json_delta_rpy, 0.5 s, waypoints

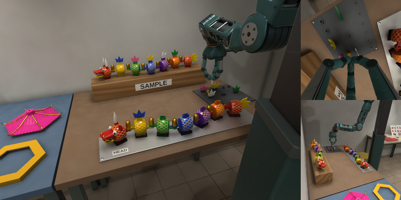R 472 93 884, 0 -5 -100, -88 48 -2, 3, tips 0 -10 152, 8 4 151, -10 6 151. Base. Camera -329 230 1187, 86 18 -47, 18 -98 -5

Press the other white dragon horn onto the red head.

{"arm": {"position": {"x": -99.9, "y": 104.0, "z": 20.0}, "rotation": {"roll": 0.6, "pitch": 0.4, "yaw": 3.9}, "grip": 0.09, "thumb": {"thumb_x": 0.0, "thumb_y": 18.4, "thumb_z": -11.7}, "index": {"index_x": -23.5, "index_y": -13.4, "index_z": -18.6}, "middle": {"middle_x": 23.6, "middle_y": -13.5, "middle_z": -17.8}}, "base": {"forward": -0.1, "left": 0.0, "turn_left": 0.0}}
